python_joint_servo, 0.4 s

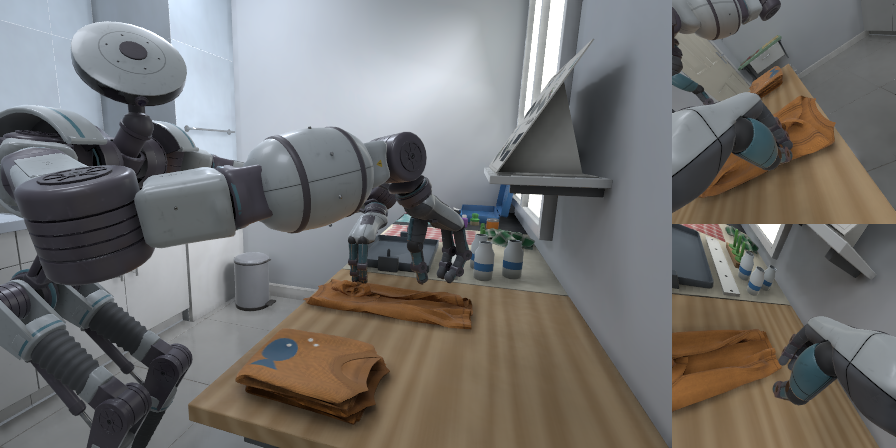R joints 117 42 -74 87 75 -63 12, 900 -150 124, 0 0 -100, 84 54 1, 32, tips 21 32 153, 30 84 154, 6 85 154. L joints 109 43 -76 94 114 -65 -56, 734 60 39, -2 -14 -99, 13 98 -14, 0, tips 22 -48 153, 30 -65 155, 6 -65 154. Torso joints 285. Base. Camera 816 -887 358, -15 97 -19, 99 15 1
right.servo_j([2.047, 0.735, -1.291, 1.526, 1.317, -1.104, 0.218])
right.gripper.move(0.032)
right.move_thumb(0.021, 0.032, 0.153)
right.move_index(0.030, 0.084, 0.154)
right.move_middle(0.006, 0.085, 0.154)
left.servo_j([1.905, 0.749, -1.319, 1.639, 1.987, -1.135, -0.970])
left.gripper.move(0.000)
left.move_thumb(0.022, -0.048, 0.153)
left.move_index(0.030, -0.065, 0.155)
left.move_middle(0.006, -0.065, 0.154)
torso.move(0.285)
base.move(0.000, 0.000, 0.000)

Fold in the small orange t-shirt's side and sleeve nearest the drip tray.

left.servo_j([1.892, 0.734, -1.324, 1.636, 1.971, -1.119, -0.965])
left.move_thumb(0.025, -0.081, 0.139)
left.move_index(0.028, -0.041, 0.145)
left.move_middle(0.007, -0.055, 0.149)
